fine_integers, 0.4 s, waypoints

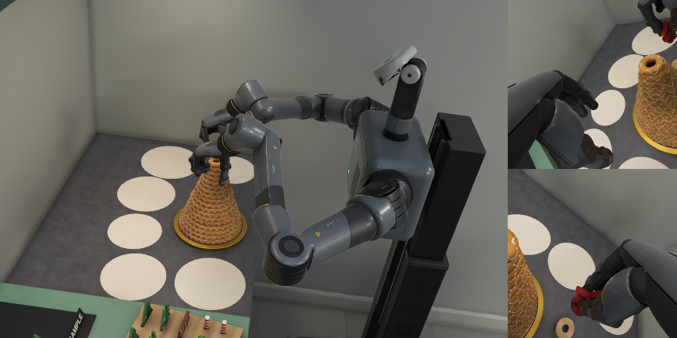R 544 -234 229, 0 0 -100, 100 -3 0, 5, tips 17 33 124, 24 54 125, 6 55 124, -13 42 57. L 515 37 309, 0 0 -100, -87 49 0, 56, tips 17 -10 124, 27 -83 125, 6 -83 124, -13 -40 66. Base. Camera 386 1317 1233, 1 -82 -57, -99 -9 11
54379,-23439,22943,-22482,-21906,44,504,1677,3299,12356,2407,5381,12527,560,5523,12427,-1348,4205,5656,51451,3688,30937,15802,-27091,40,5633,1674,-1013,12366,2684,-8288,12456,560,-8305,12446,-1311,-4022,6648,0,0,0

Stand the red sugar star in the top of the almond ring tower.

53355,-18566,31650,-22342,-22037,169,0,1869,4691,11948,2310,4506,12204,560,4974,12176,-1336,4213,5632,51442,5569,31058,15799,-27073,-42,5654,1635,-1072,12366,2716,-8265,12455,560,-8349,12446,-1330,-4020,6618,0,0,-2
